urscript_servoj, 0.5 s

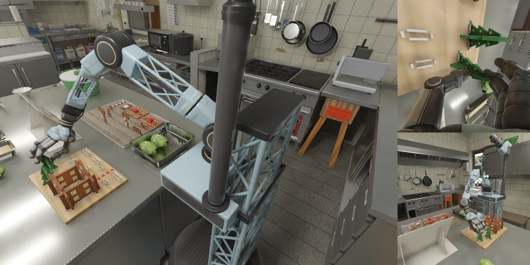R joints -20 54 -1 83 55 46 -114, 783 425 86, -3 61 -79, -3 79 61, 32, tips 0 1 170, 30 76 178, 0 56 180, -30 76 178. Torso joints 568. Base. Camera -263 559 794, 51 -64 -57, -77 -64 3
servoj([-0.3474, 0.9450, -0.0134, 1.4507, 0.9675, 0.7982, -1.9941])
rq_move(201)
set_thumb([0.000, 0.001, 0.170])
set_index([0.030, 0.076, 0.178])
set_middle([0.000, 0.056, 0.180])
set_ring([-0.030, 0.076, 0.178])
set_torso([0.568])
set_base([0.000, 0.000, 0.0000])

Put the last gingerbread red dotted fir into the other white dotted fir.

servoj([-0.3456, 0.9501, -0.0105, 1.4490, 0.9691, 0.7931, -1.9976])
rq_move(176)
set_thumb([0.000, -0.007, 0.175])
set_middle([0.000, 0.067, 0.179])
set_ring([-0.030, 0.077, 0.178])
set_base([0.000, 0.000, 0.0003])
